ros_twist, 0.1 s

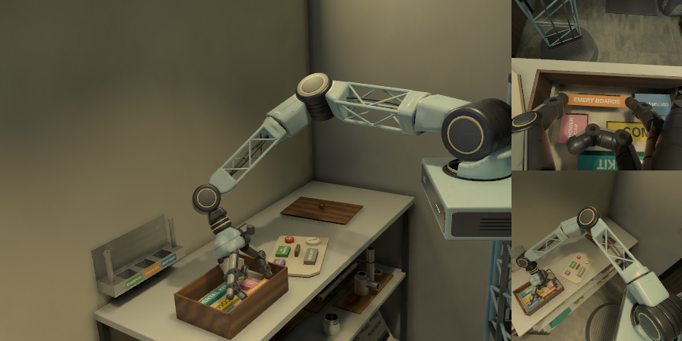R 642 -12 61, -50 27 -82, 47 88 1, 101, tips 0 -63 177, 30 128 153, 0 62 178, -30 -25 119. Camera 395 1313 838, 16 -94 -31, -99 -14 -6

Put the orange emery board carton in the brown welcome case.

twist: {linear: {x: -0.016, y: 0.010, z: -0.021}, angular: {x: -0.04, y: 0.03, z: 0.04}}
gripper: {position: 0.086}
thumb: {thumb_x: 0.000, thumb_y: 0.000, thumb_z: 0.000}
index: {index_x: 0.000, index_y: 0.000, index_z: 0.000}
middle: {middle_x: 0.000, middle_y: 0.000, middle_z: 0.000}
ring: {ring_x: 0.000, ring_y: 0.000, ring_z: 0.000}
